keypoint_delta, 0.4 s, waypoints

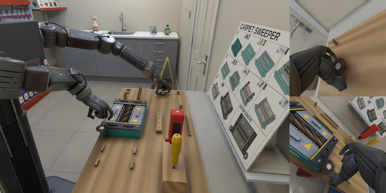R -179 437 668, 0 100 0, 99 0 -13, 37, tips 13 5 96, 13 74 96, 5 36 63, -8 34 55, -18 32 50. L 127 528 1113, 0 100 0, -92 0 -38, 38, tips 13 -5 96, 13 -74 96, 6 -36 62, -9 -34 56, -18 -32 50. Base. Camera 548, 1 44 90, 100 -1 0

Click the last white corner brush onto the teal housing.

R500500500t500500499i500500500m500500500r500500499l500500500 L500500500511500504488500495t500491495i500509495m500500500r500500499l500500500 B500500500
